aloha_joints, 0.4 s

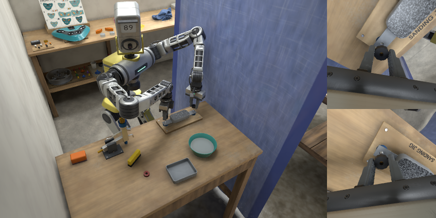R joints 99 29 -101 122 -86 80 -106, 325 -65 904, 0 0 -100, -31 95 0, 28. L joints 121 26 -130 106 -67 60 153, 418 116 905, 0 0 -100, -100 2 0, 29. Torso joints 367. Base. Camera 870 -921 1801, -42 64 -64, 83 55 1
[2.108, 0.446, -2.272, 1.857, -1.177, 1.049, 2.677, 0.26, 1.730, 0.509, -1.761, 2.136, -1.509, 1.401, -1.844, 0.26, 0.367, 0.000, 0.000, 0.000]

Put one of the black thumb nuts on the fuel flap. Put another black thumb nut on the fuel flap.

[2.052, 0.430, -2.305, 1.854, -1.234, 0.989, 2.703, 0.00, 1.674, 0.499, -1.808, 2.127, -1.591, 1.363, -1.834, 0.00, 0.367, 0.000, 0.000, 0.000]
